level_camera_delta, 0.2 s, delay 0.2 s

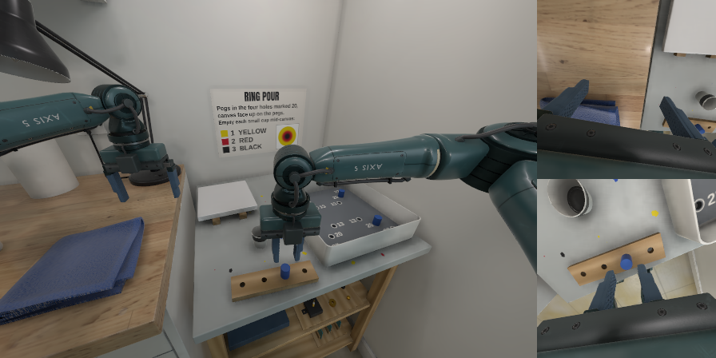R 39 326 270, 0 100 0, 100 0 10, 34. L -291 237 374, 0 100 0, 99 0 16, 110. Base. Head -9 28. Camera 411, 0 46 89, 100 0 0

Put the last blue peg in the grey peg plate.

R500549499500500500475 L500500500 B500500500
